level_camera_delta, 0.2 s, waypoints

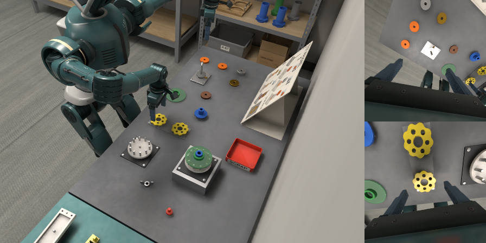R -68 937 952, -1 100 0, -39 0 -92, 92. L 152 752 1316, 0 100 0, -15 0 -99, 110. Base. Camera 1862, 3 72 69, 100 -4 0

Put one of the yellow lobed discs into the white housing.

R500502501500500500500 L500500500 B500500500
